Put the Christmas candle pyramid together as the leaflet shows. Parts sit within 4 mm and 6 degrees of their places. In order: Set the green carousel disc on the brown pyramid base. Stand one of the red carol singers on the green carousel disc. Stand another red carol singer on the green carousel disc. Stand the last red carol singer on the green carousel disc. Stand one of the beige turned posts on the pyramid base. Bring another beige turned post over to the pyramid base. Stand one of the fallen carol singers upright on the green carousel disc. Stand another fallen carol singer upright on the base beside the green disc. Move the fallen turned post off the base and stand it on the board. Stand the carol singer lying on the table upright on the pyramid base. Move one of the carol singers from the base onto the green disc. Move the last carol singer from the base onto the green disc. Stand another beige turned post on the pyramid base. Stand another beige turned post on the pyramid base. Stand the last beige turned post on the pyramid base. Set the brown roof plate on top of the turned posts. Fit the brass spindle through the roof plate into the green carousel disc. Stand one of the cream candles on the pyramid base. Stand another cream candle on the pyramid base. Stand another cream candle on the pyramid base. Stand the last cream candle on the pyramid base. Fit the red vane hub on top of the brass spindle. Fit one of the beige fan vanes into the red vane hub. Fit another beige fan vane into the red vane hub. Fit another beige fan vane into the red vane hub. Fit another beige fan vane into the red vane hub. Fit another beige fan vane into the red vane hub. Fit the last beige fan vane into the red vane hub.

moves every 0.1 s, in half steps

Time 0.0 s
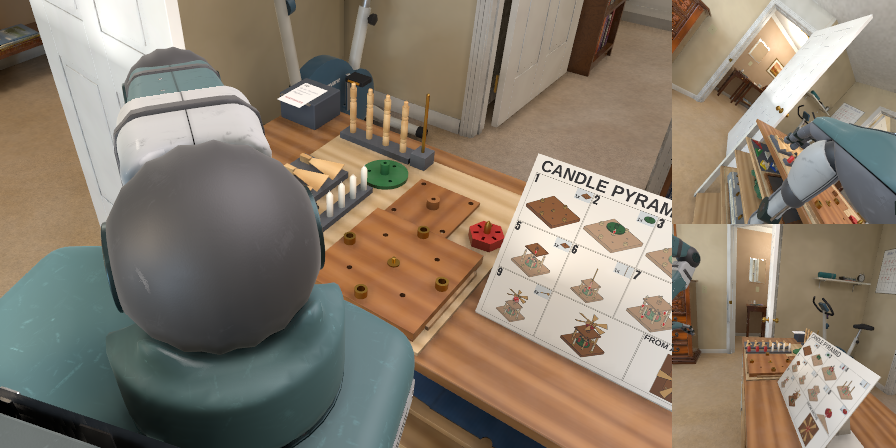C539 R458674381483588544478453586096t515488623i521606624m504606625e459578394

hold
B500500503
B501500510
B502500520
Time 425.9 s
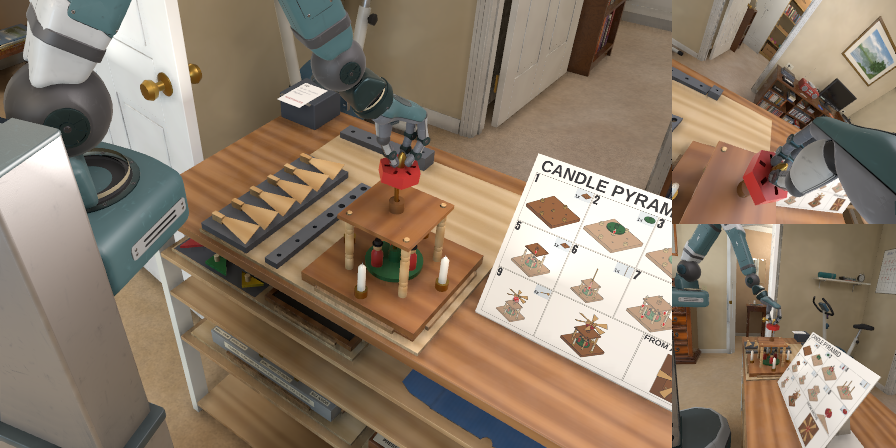C539 R527646470504600502589495545005t516536624i524555625m506557625e461518434

R501490501500500500500
R512486511
R522486521
R526488525500498500500
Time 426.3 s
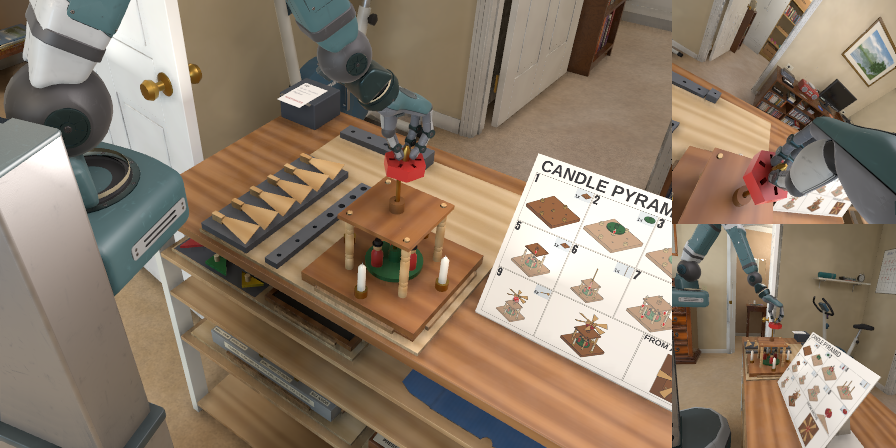C539 R530644473504600502589495545005t516536624i524555625m506557625e461518434

R526492525
R516494518500498500500
hold
R501498501t499510497i499496499
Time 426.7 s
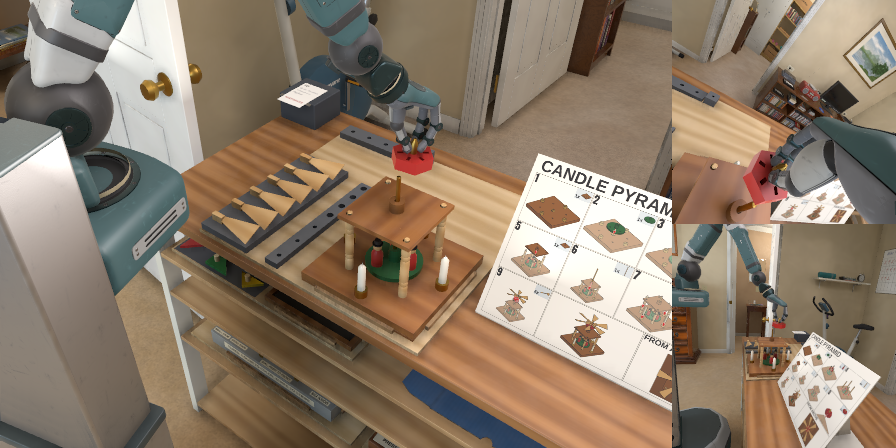C539 R532643476504600502589495546005t516536624i524555625m506557625e462519435

hold
R500500500
hold
hold
hold
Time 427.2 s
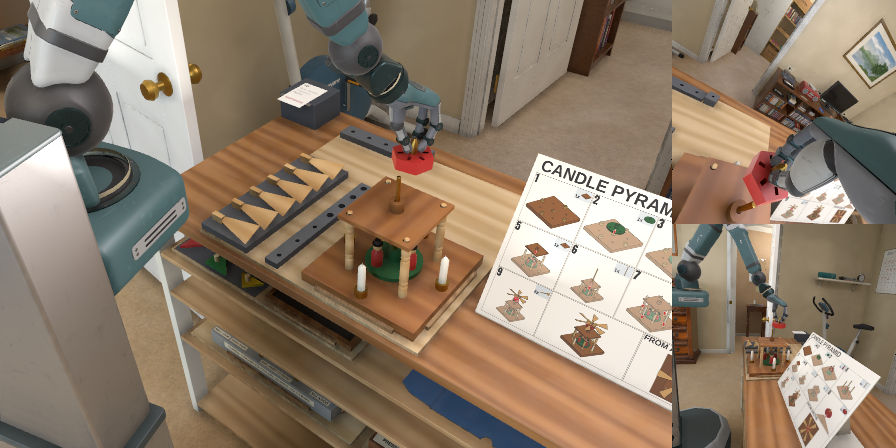C539 R532643476504600502589495546005t515536624i524555625m506557625e462519435

R496502496500500497500
R490502490
R485504486501500496500
R483504486500498494500
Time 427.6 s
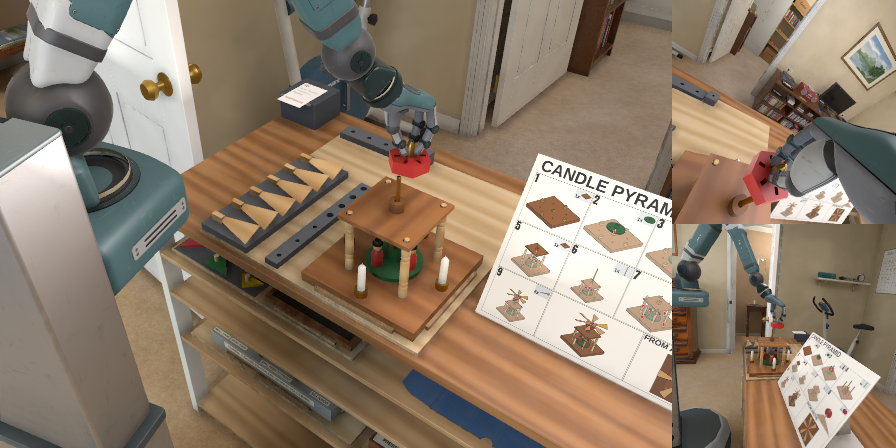C539 R530643474507600503588493546005t515536624i524555625m506557625e461518434

R481506485500498494500
R483506484500500494500
R484506485501500496500
R487506488501500496500
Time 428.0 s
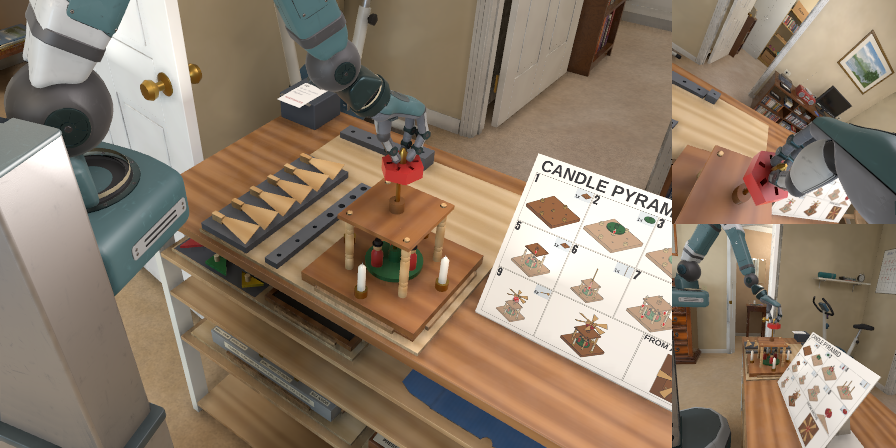C539 R527644471510599503588489547005t515536624i524555625m506557625e460518433

R493506493
R497506497
R500508500
R500510500
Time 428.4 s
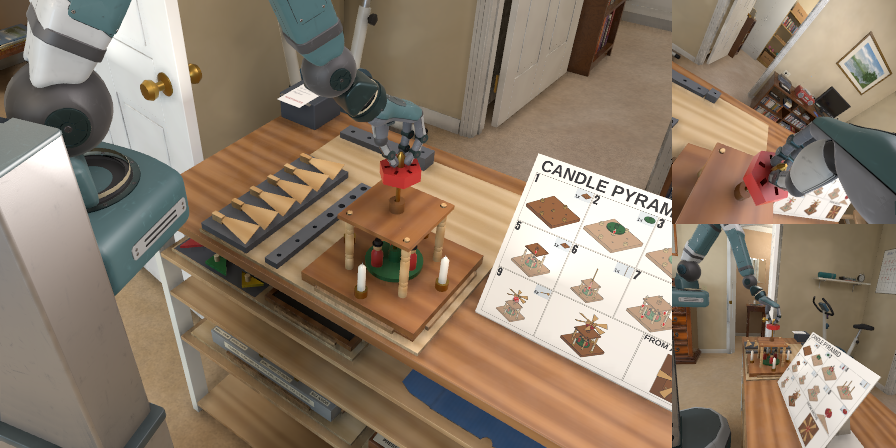C539 R526646470511599503588489547005t515536624i524555625m506557625e461518434

R500508500
R500504500
hold
hold
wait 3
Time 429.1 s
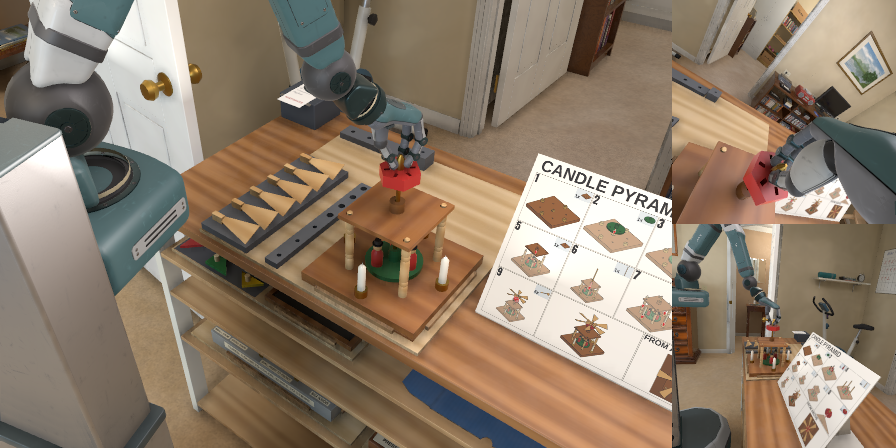C539 R526647470511599503588489547005t515536624i524555625m506557625e462519434

R500510500
R500518500
R500518500
hold
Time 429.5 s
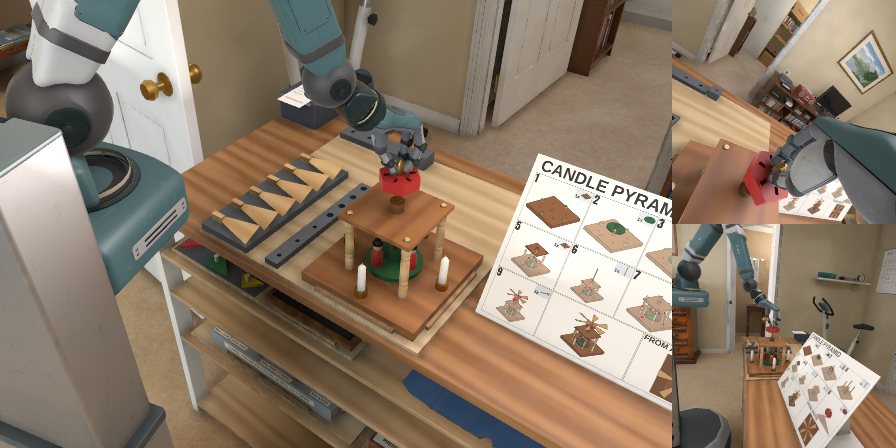C539 R527650470511599503588489547005t515536624i524555625m506557625e464520435

R500502500
hold
hold
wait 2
R499500501487484493500
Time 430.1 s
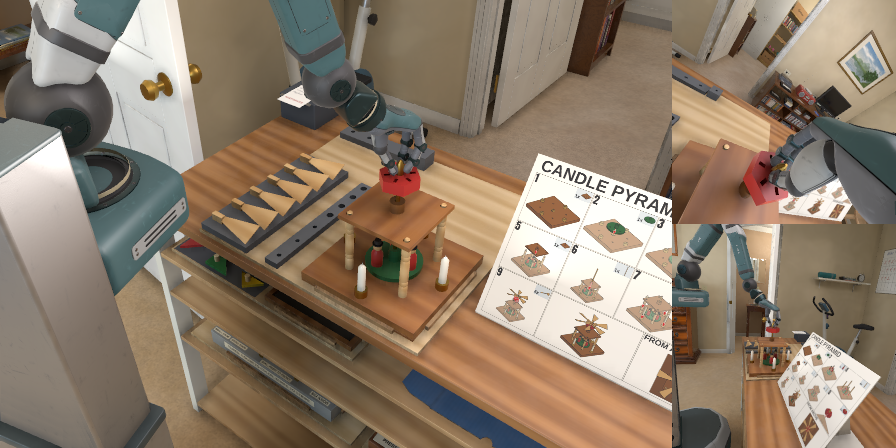C539 R526650470511599503588489547005t515536624i524555625m506557625e464521435

R497502503476468485500
R496502504468456475500
R493502504467452471500
R494502503468456470500
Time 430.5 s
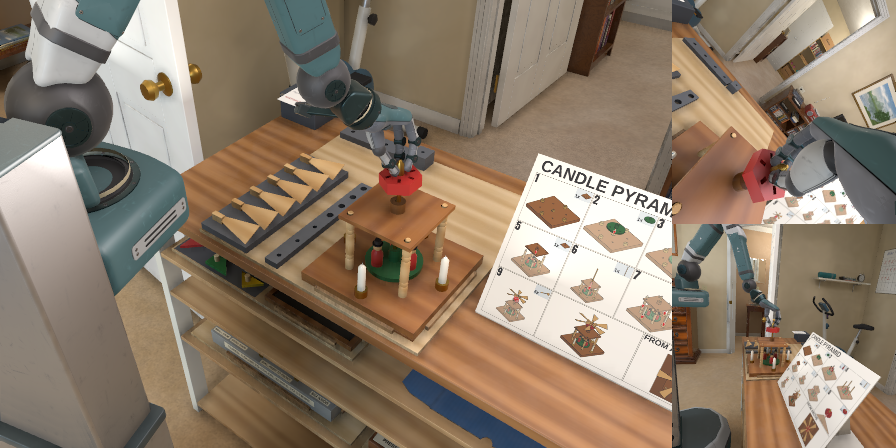C539 R526650470527596489569489571005t515536624i524555625m506557626e464521436

R493502502474462472500
R496502502485476481500
R499502501493490490500
R501502499
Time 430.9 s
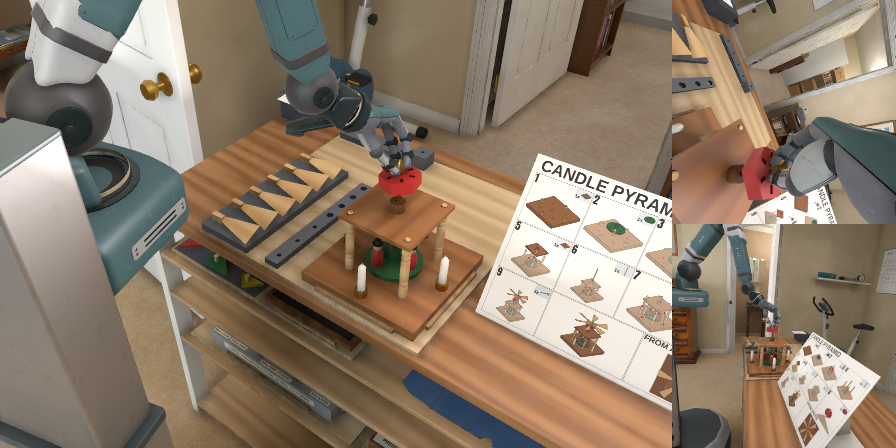C539 R526650471543589483553490584005t515536624i524554625m506557626e464521438

hold
hold
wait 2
R500502497497498497500
R500502497496494493500
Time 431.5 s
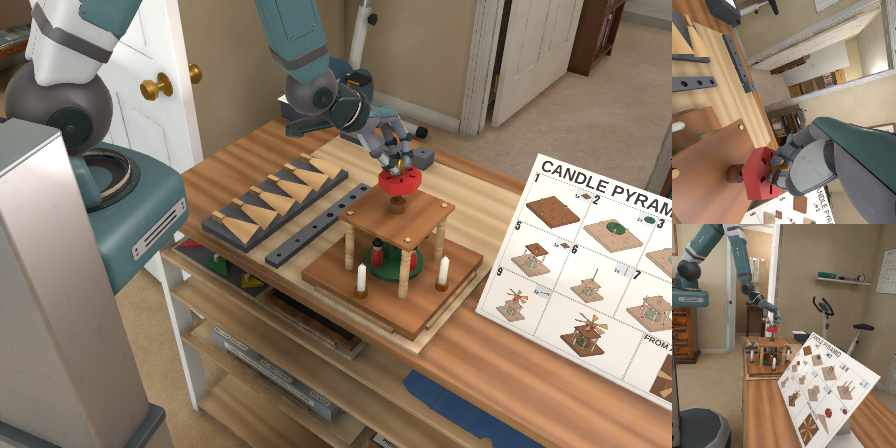C539 R526650470544588483552490585005t515536624i524554625m506557626e464521438

R500502497496492493500
R501502499496494493500m500492495
R501502499497496494500
hold
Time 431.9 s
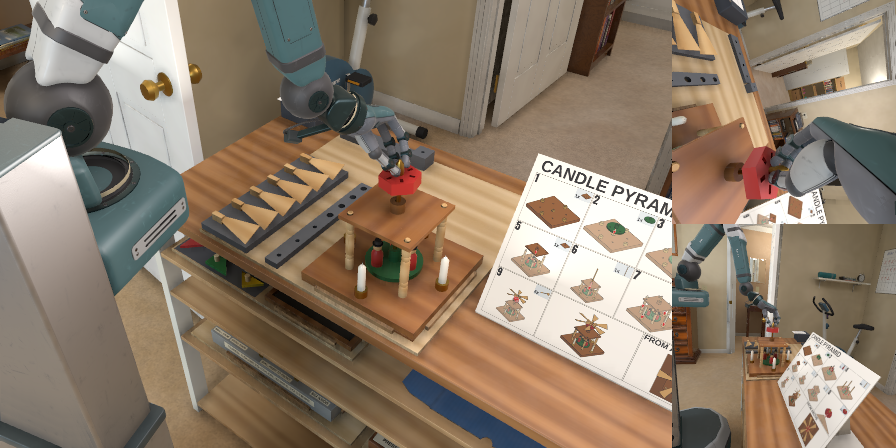C539 R526650471549585483548490587006t515535624i524554625m506558626e465522439

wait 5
Rt500505499i500499500m500496498
Rt500501500i500499500m500499500
Rt500498500i500502500m500502500
Rt500496500i500505500m500504500
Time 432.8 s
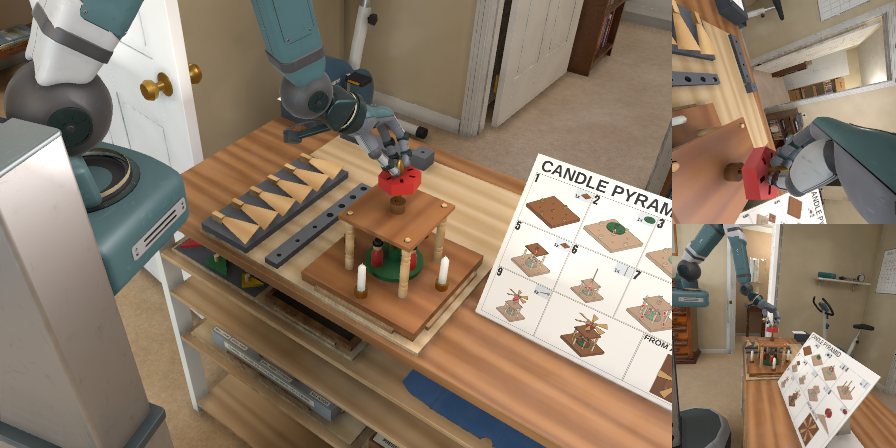C539 R526650470549585483548490587008t515534625i524554625m507559626e465522439

Rt500493499i501512500m500508499
R501502499i501512500m500507499
Rt500496500i500512500
Ri499508500m500501500
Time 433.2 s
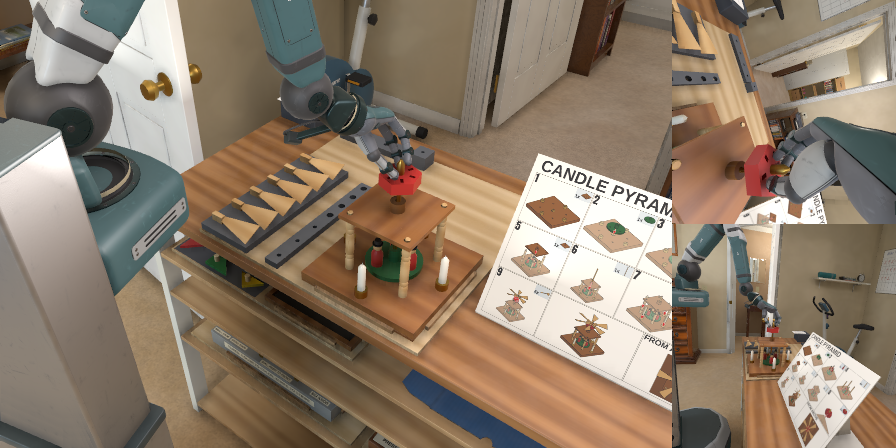C539 R526650470549585483548490587024t515528624i525566625m507567625e465522439

Rt500500501i499501500m500499500
Rt501504500
Rt501507499i500496500m500498500
Rt501505499i500498500m500499500
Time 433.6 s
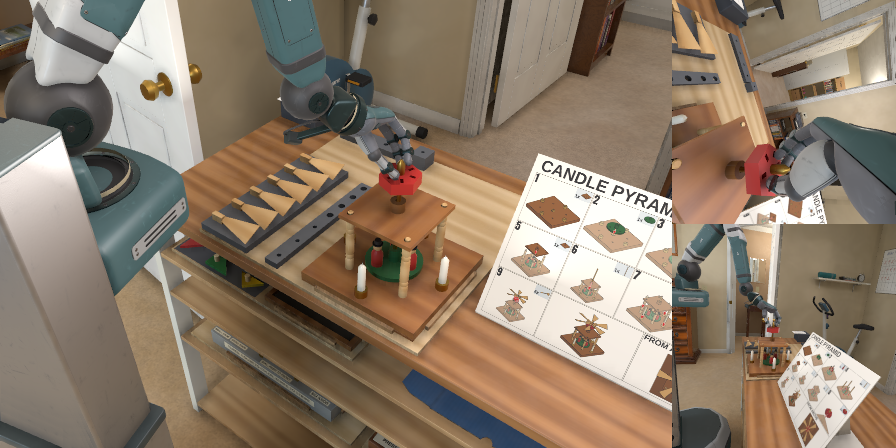C539 R526650470549585483548490587021t515530624i524567625m507565625e465522439

Rt500498500
hold
hold
hold
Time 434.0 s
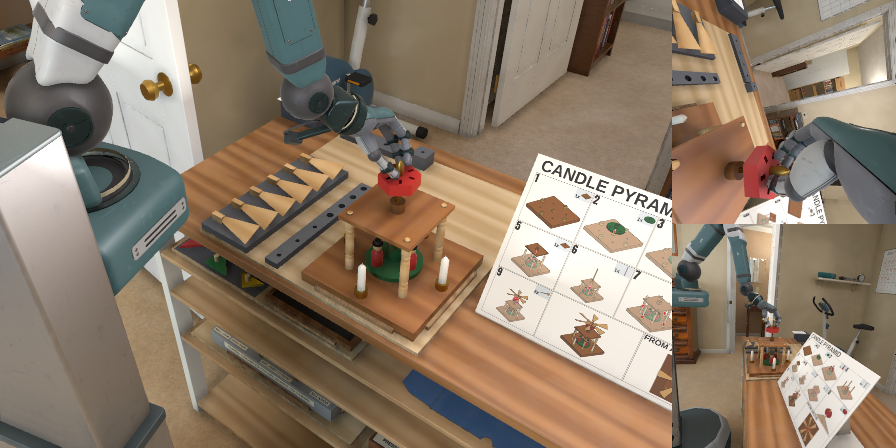C539 R526650470549585483548490587021t515529624i524566625m507565625e465522439

hold
R500490500t500499500m500501500
R500476500
R500460500
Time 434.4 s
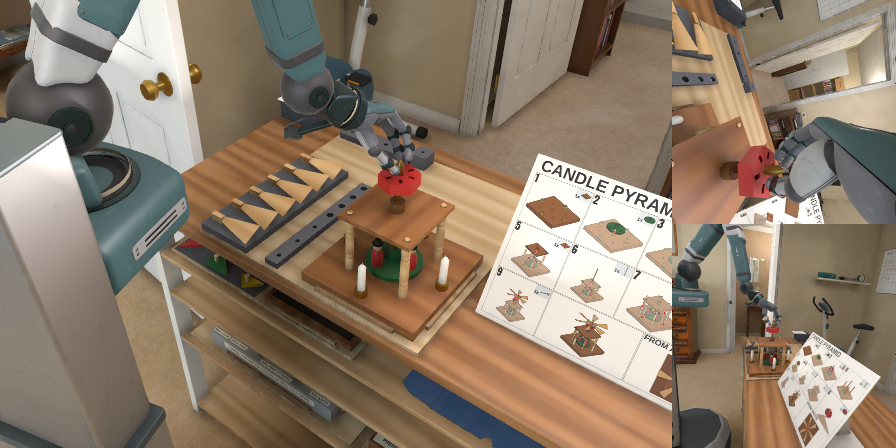C539 R526647470549585483548490587023t515528624i524566625m507566625e463521438

R497452503
R492450517502498504500
R484456537504498507500
R471476566510496512500
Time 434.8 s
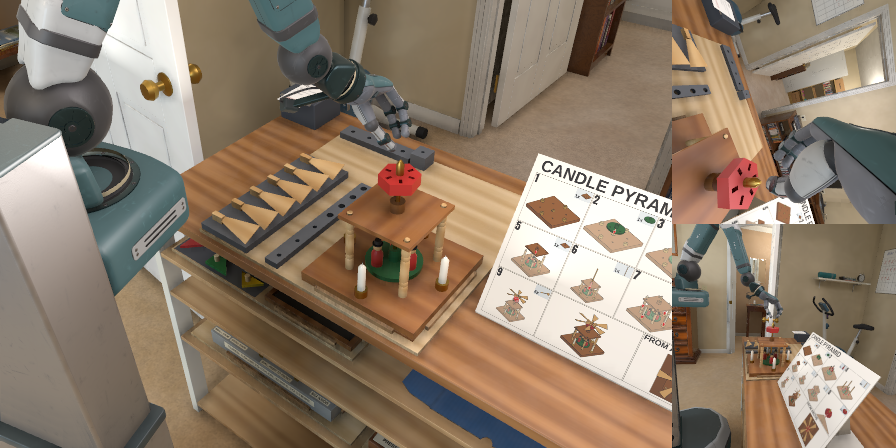C539 R524637475547587485547490588023t515528624i524566625m507566625e455515434

R460498589515496517500
R456516599515496519500
R456528599515498519500
R455538598515500519500
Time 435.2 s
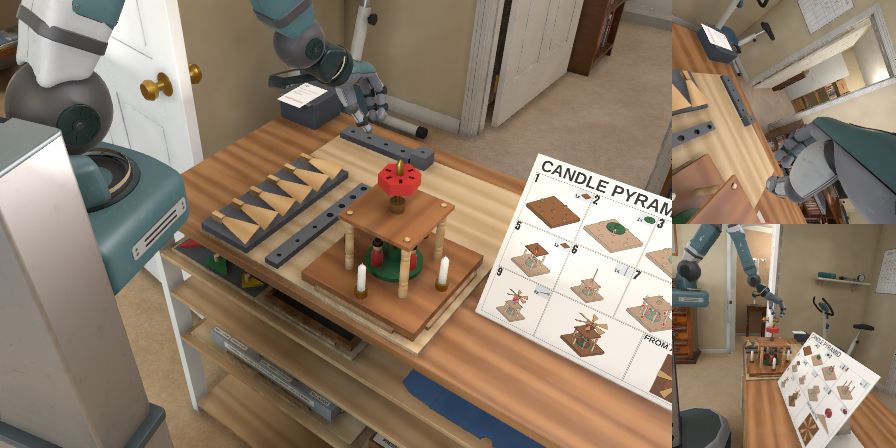C539 R515641495535594495547487587023t515528624i524566625m507566625e453517441

R455544598513500521500
R455550595513502521500
R457556592512502519500
R459560588512504519500
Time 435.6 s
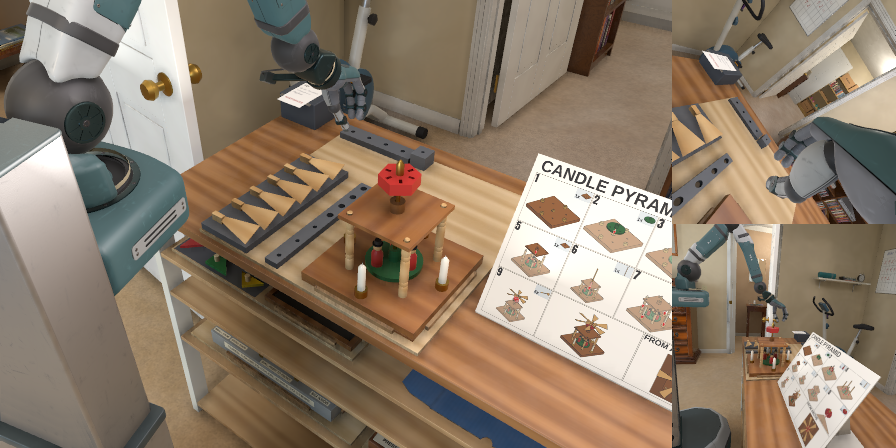C539 R506652514521598503550487585023t515528624i524566625m507566625e457524453

R459562588512504519500
R459564585512506519500
R459566585509506520500
R460566583509506520500
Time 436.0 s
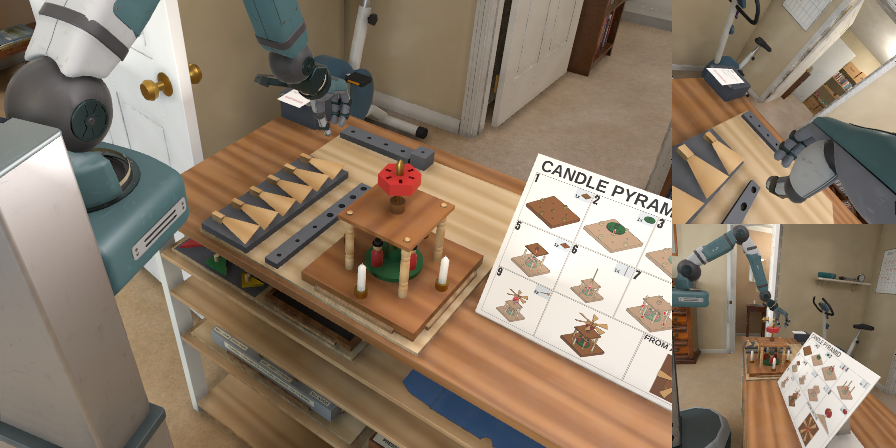C539 R498666531507599509556489582023t515528624i524566625m507566625e458536467

R460566583509508520500
R460566583509508520500
R461566582509510520500
R463568580508510518500
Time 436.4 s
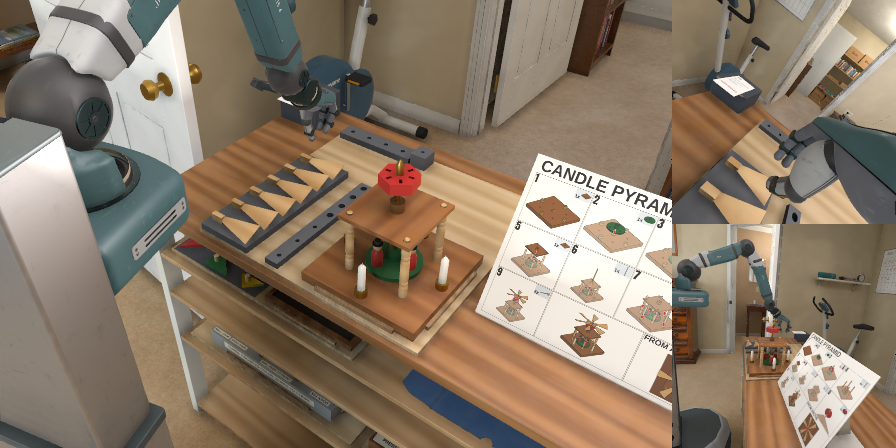C539 R489679548494599514562493578023t515528624i524566625m507566625e458550479

R465570575506508517500
R472568559506508514500
R480562539505506510500
R489542520
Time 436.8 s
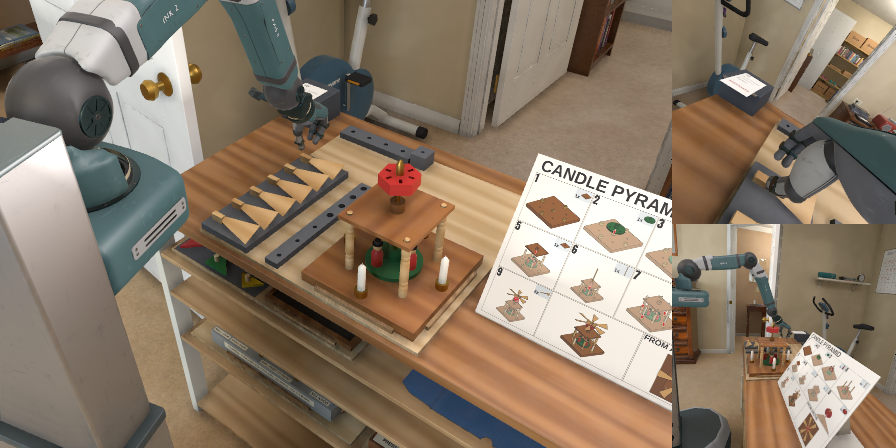C539 R484693559486597517566496575023t515528624i524566625m507566625e456566486

R496524507
R500510500
R501506499
hold
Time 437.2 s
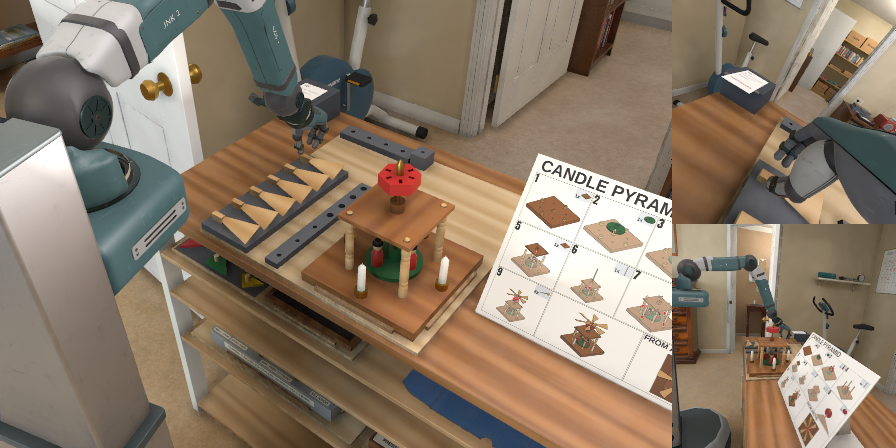C539 R484695560486597518566496575023t515528624i524566625m507566625e456569487

hold
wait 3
R500512500
R500526500501502501500
R500534500
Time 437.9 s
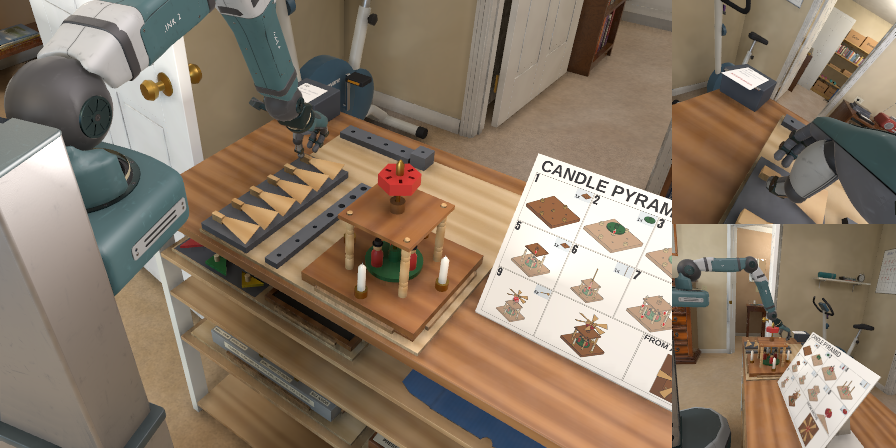C539 R484699560486597518567496574023t515528624i524566625m507566625e456571488

R500534500
R500522500
R501512499
hold
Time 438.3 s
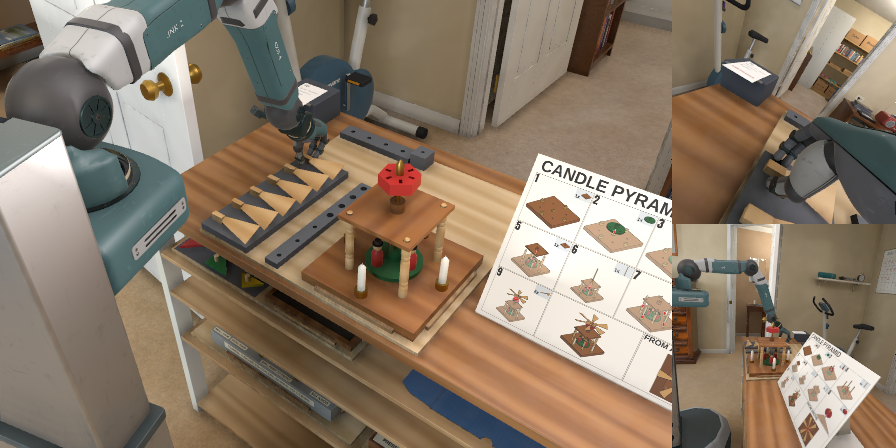C539 R484703560486597518567496574023t515528624i524566625m507566625e457576489

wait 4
Rt500504500i500497500m500495500
hold
Rt500504500i500497500
Rt500504500i500497500m500495500
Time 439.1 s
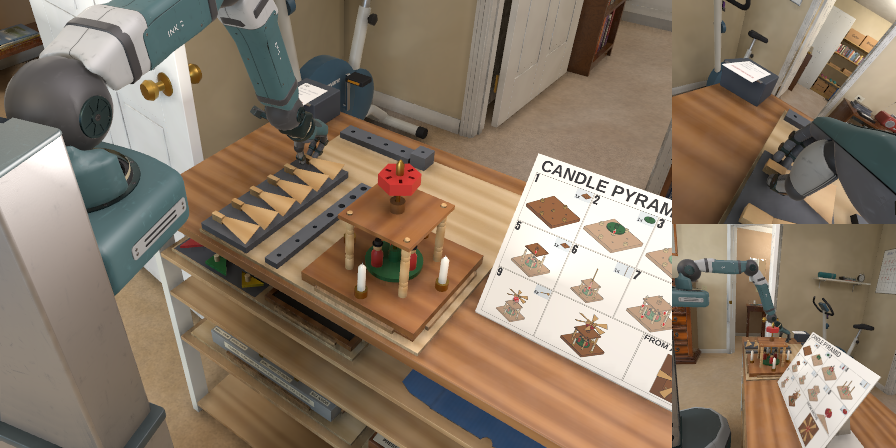C539 R484703560486597518567496574016t515531624i524563625m507561625e457576489

Ri500497500m500495500
Rt500503500i500497500m500495500
Rt500504500i500496500m499500500
Rt500499500m500501500
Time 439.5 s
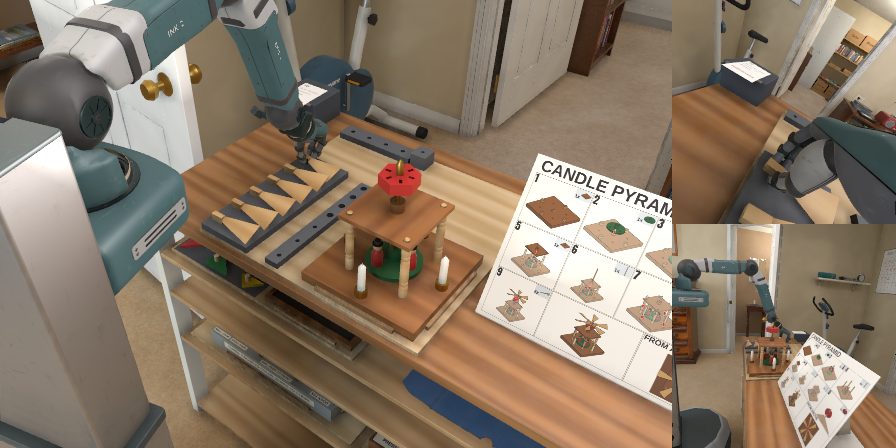C539 R484703560486597519567496574010t515534625i524560625m507558626e457576489

Rt500501499i500501500m500499499
Rt500507498i499499499m500495498
Rt501513496i499496498m499493497
Rt501516495i499493498m499492497
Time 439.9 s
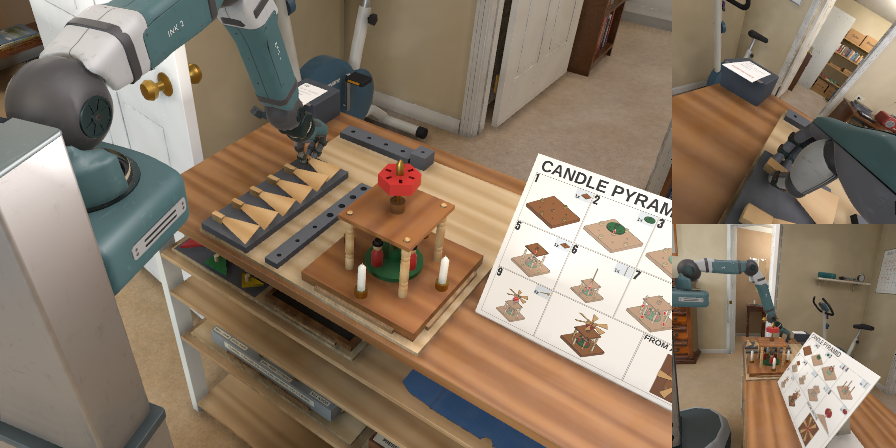C539 R484703560486597518567496574008t515535624i523559625m506557625e457576489

hold
hold
R500488500
R499474499
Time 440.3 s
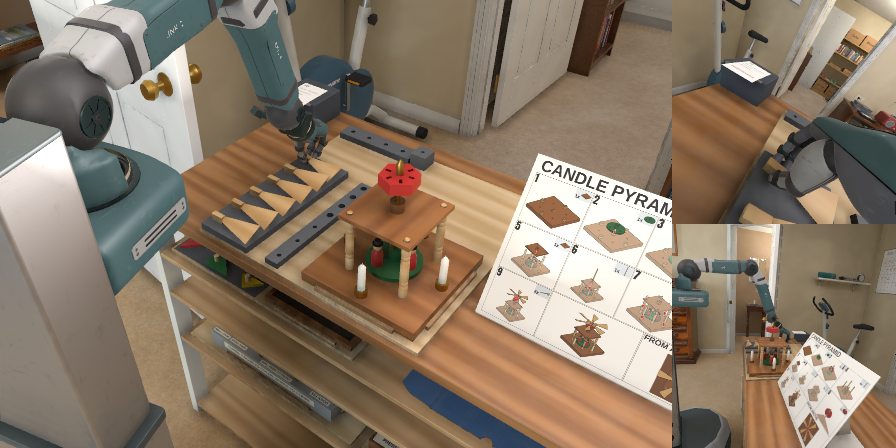C539 R484702560486597518567496574007t515536624i524559625m506557625e457575489

R500458500
R500450497
R508436483500502500500
R517430461500506500500
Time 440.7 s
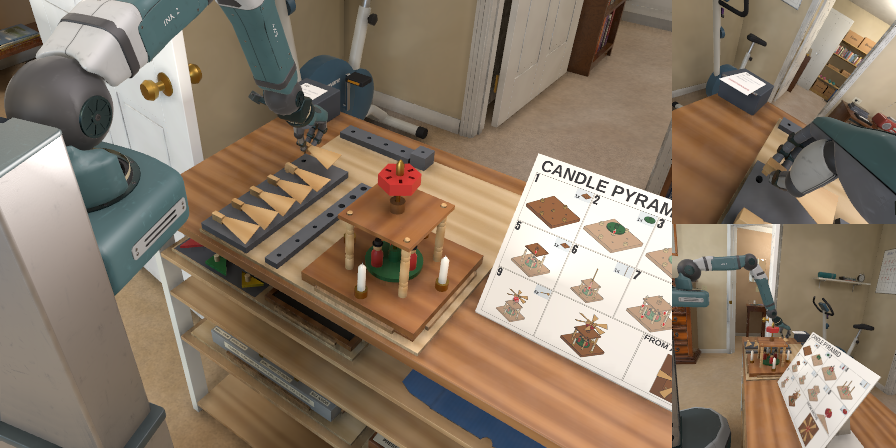C539 R484692558486597519567496574007t515536624i524559625m506557625e456566486

R528428438500508500500
R535432425500510500500
R539438418500512500500
R539442415500514500500
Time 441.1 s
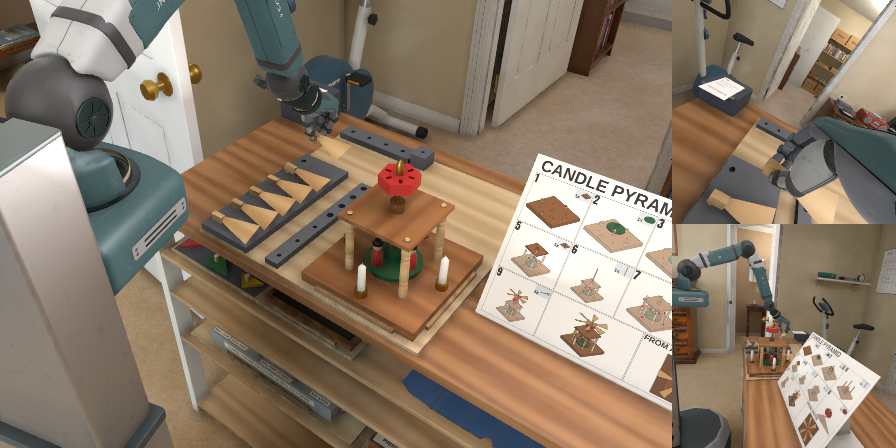C539 R491678544488597520573495568007t515536624i524559625m506557625e459550478

R538442413499514501500
R538442413497516500500
R540442414499516499500
R540442414499516499500
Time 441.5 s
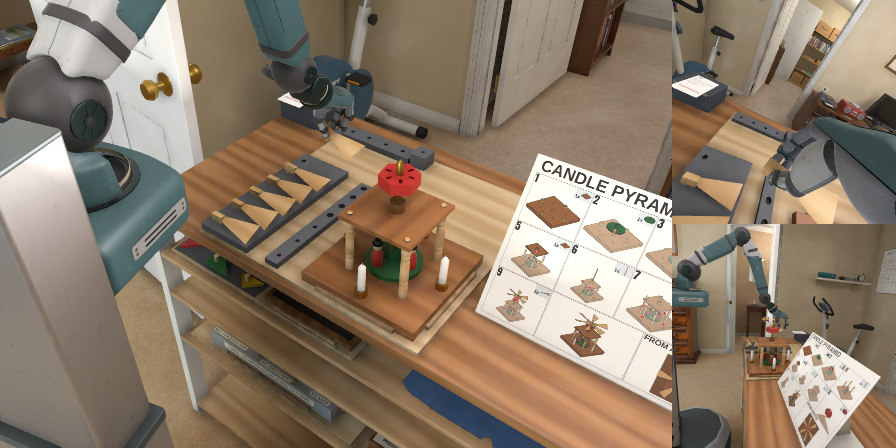C539 R498666527490597521580495560007t515536624i524559625m506557625e460537466

R540442411500518500500
R538444410500518500500
R538444410499518499500
R540444411497518500500
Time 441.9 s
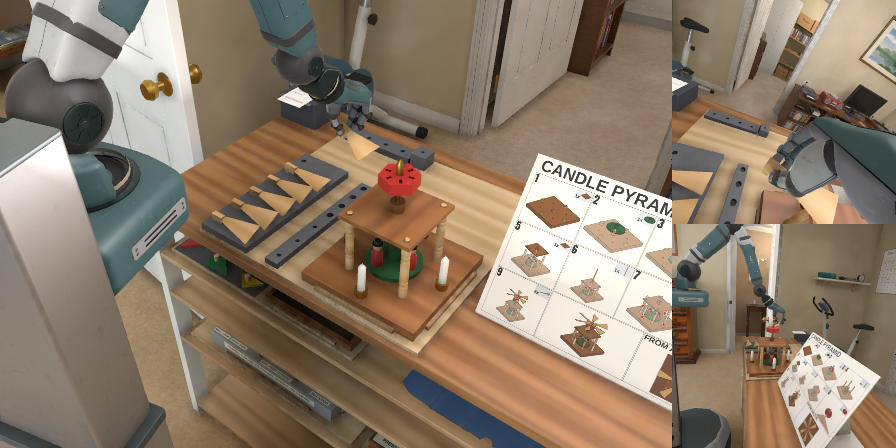C539 R506654509494597522587494549007t515536624i524559625m506557625e459526453

R540444411499520501500
R540448408500522500500
R541452407499522499500
R542454405499522499500
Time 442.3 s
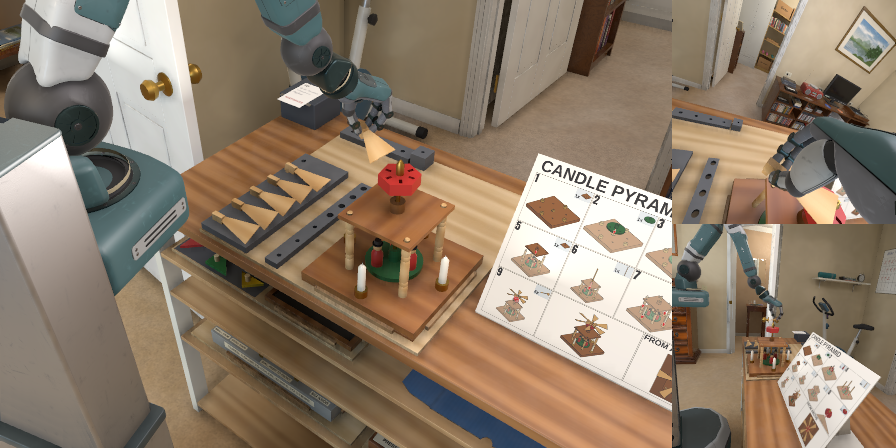C539 R514643491497597523593494536007t515536624i524559625m506557625e456517440

R544458404499524499500
R544464401499524499500
R544478401497524500500
R544496407497524500500
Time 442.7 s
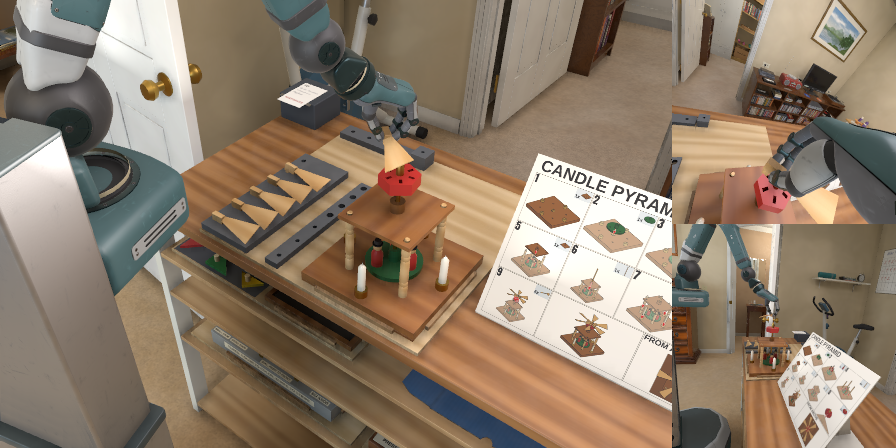C539 R522636471502597523598494520007t515536624i524559625m506557625e452513429

R533524430500518500500
R523544455500512500500
R511542477
R504528490
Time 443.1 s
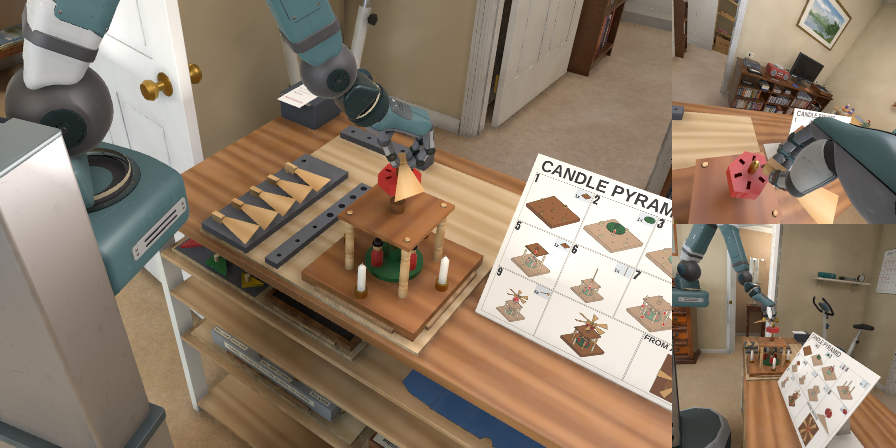C539 R527642462503597523599494511007t515536624i524559625m506557625e459515428

R501514496
R501506499
hold
R500502500
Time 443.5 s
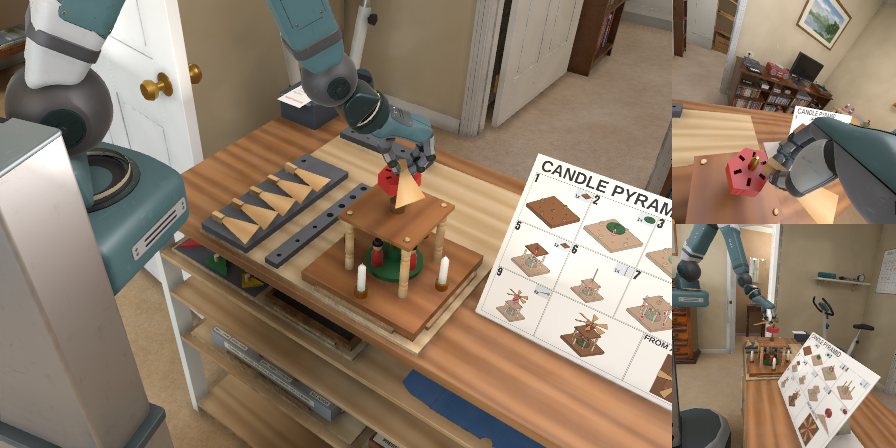C539 R527644461503597522599494511007t515536624i524559625m506557625e460517429

hold
hold
hold
R498508496504504496500
R497516494508506491500
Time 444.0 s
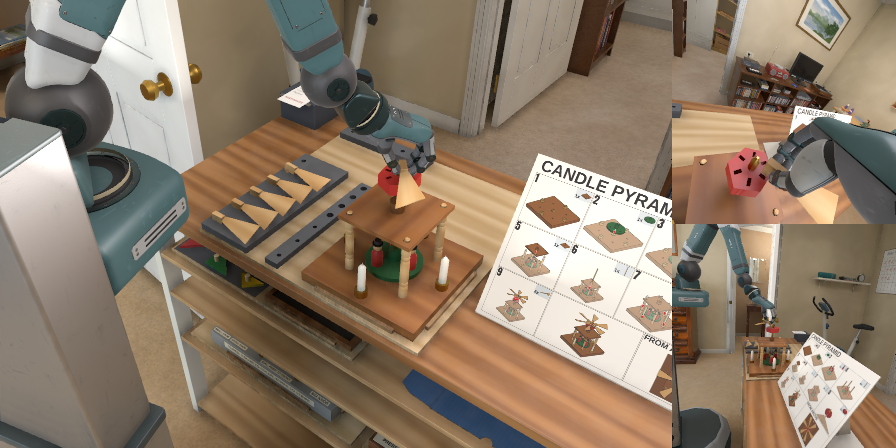C539 R527645461505597523599493510007t515536624i524559625m506557625e461517429

R497518494507506493500
R499514499
R500510500
hold
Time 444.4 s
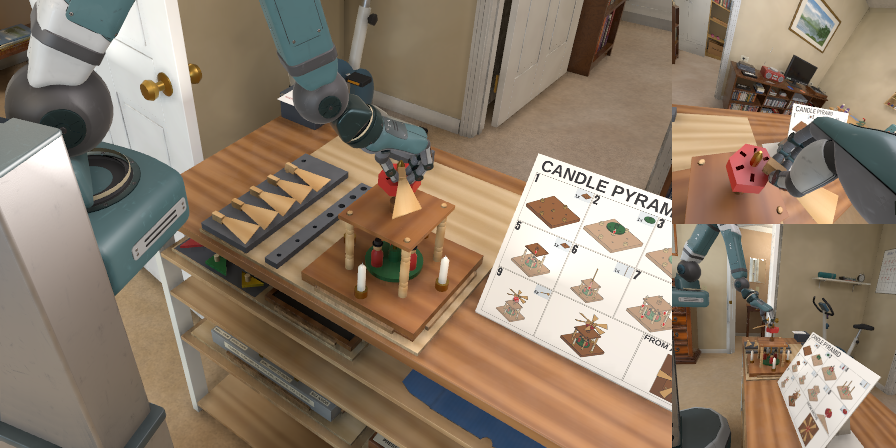C539 R527648460508596526599490507007t515536624i524559625m506557625e464519430

hold
R500500500
hold
Rt500513496
hold
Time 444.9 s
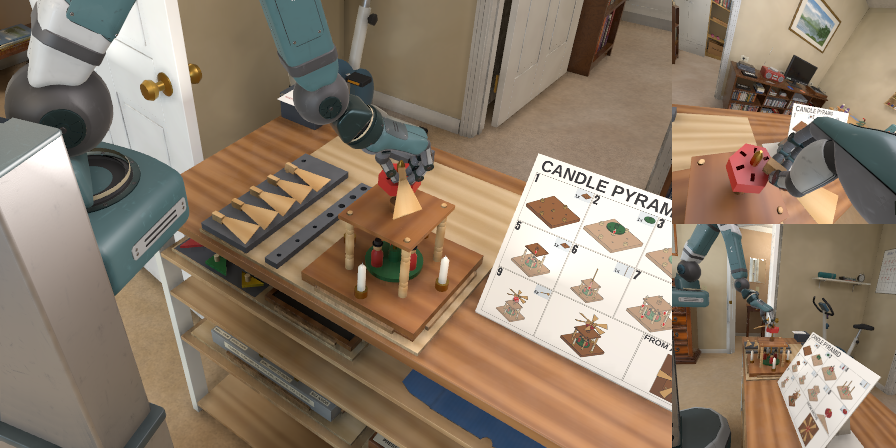C539 R527648461508596526599490507007t515535624i524559625m506557625e464519430

hold
R500502500t500510497i499495498m500494497
R500506500t500507498i499497499m500495498
R500508500t500505498i499498499m500496498
